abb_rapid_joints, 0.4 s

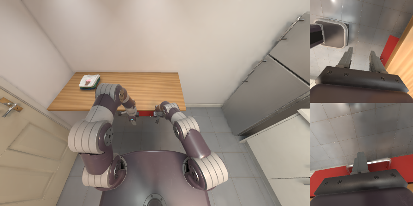R joints -18 86 17 44 1 26 18, 543 -30 715, 11 4 -99, 0 100 4, 0. L joints -4 26 51 80 0 22 -86, 428 165 890, 0 0 -100, 100 0 0, 51. Torso joints 784. Base. Head 0 52. Camera 18 1 1653, 62 0 -79, 0 -100 0
T_ROB_R: MoveAbsJ [-18.1,86.5,16.7,43.9,0.5,26.2,17.7], vmax, fine, tool0;
T_ROB_R: g_MoveTo 0.0;
T_ROB_L: MoveAbsJ [-3.7,25.9,51.2,80.4,0.0,22.4,-86.4], vmax, fine, tool0;
T_ROB_L: g_MoveTo 50.9;
Set_torso [783.7];
Set_base [0.0,0.0,0.0];
Set_head [-0.1,51.9];

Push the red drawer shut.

T_ROB_R: MoveAbsJ [-18.0,87.3,16.1,43.0,1.0,27.1,17.1], vmax, fine, tool0;
T_ROB_L: MoveAbsJ [-3.7,26.3,51.0,80.0,0.0,22.7,-86.4], vmax, fine, tool0;
Set_base [-0.2,0.0,0.0];
